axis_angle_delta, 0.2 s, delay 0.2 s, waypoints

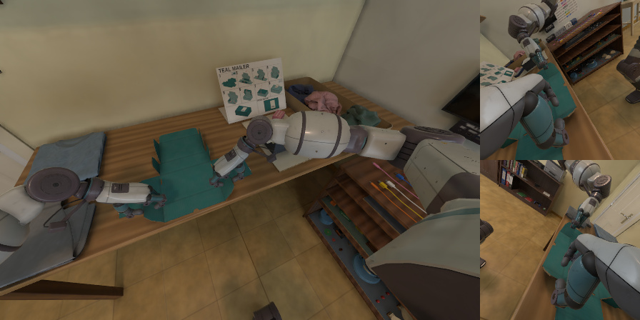R 552 -135 52, 1 6 -100, 6 100 6, 19, tips 23 31 130, 25 87 136, 8 54 93. L 563 156 52, -1 -6 -100, 3 100 -6, 19, tips 23 -31 130, 25 -87 135, 8 -54 93. Base. Camera 214 -33 592, 60 -27 -75, -42 -91 0

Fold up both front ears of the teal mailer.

right position: 1.0 3.1 1.2; rotation: 0.16 -0.02 -0.99 15.5; gripper: 1.3; thumb: 0.1 0.6 0.2; index: 0.0 0.0 0.0; middle: 0.0 0.0 0.0
left position: 0.7 -3.2 1.2; rotation: -0.17 -0.02 0.99 15.5; gripper: 1.2; thumb: 0.1 -0.6 0.1; index: 0.0 -0.1 0.0; middle: 0.0 0.0 0.1
base: 0.0 0.0 0.0
